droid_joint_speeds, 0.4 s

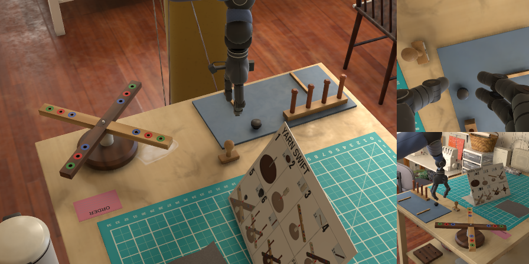R joints 117 15 -126 96 -59 22 -9, 797 -26 1026, 0 -1 -100, -100 4 0, 45, tips 0 -34 177, 15 33 178, -15 33 179. Torso joints 741. Base. Camera 2104 -316 2163, -72 9 -69, 15 99 -2

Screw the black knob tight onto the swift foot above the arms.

[-0.08, -0.20, 0.01, -0.07, 0.07, -0.03, -0.35, 0.71, 0.000, 0.000, 0.000, 0.000, 0.000, 0.000, 0.000, 0.000, 0.000, 0.000, 0.000, 0.000, 0.000]
